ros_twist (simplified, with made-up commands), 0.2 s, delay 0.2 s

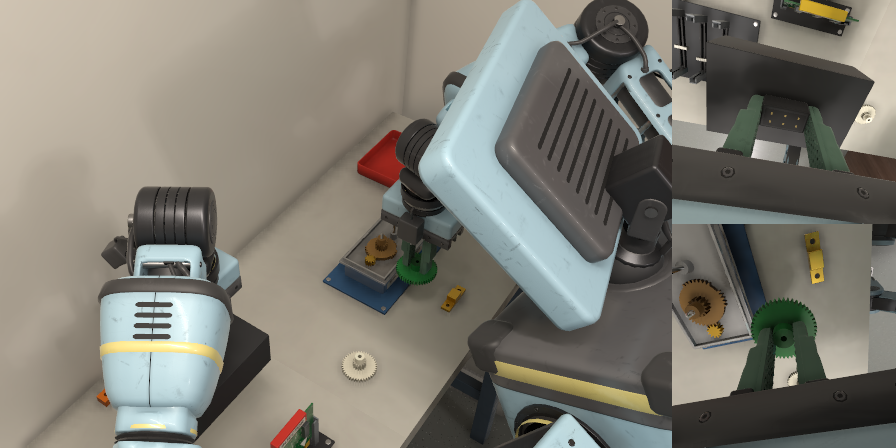R 431 -32 101, 0 0 -100, -99 -16 0, 19. L 453 347 223, 0 -1 -100, 16 -99 1, 39. Base. Camera -37 641 964, 49 -52 -70, -72 -69 1

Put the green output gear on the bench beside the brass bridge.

right_twist: {linear: {x: -0.059, y: 0.037, z: -0.143}, angular: {x: 0.00, y: 0.00, z: 0.00}}
right_gripper: {position: 0.000}
left_twist: {linear: {x: 0.000, y: 0.000, z: 0.000}, angular: {x: 0.00, y: 0.00, z: 0.00}}
left_gripper: {position: 0.000}
cmd_vel: {linear: {x: 0.000, y: 0.000}, angular: {z: 0.00}}
